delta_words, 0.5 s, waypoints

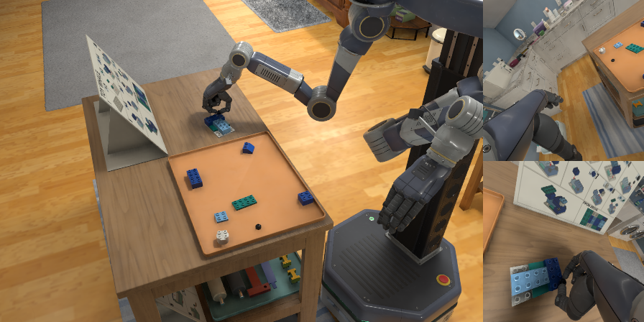R -119 893 1285, 13 99 -2, -97 13 21, 4, tips 18 33 107, 18 59 108, 7 44 65, -10 42 58, -22 41 52. L 317 740 673, 0 100 0, 85 0 53, 96, tips 15 12 123, 21 -106 124, 4 -106 125, -13 -107 122, -28 -104 102. Camera 920, -3 65 76, 100 5 0

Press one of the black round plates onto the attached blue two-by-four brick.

R left 1 down 4 tipaway 0 close 4t500503498i501496498m500500500r500500499l501499500 L right 0 tipaway 0t500500500
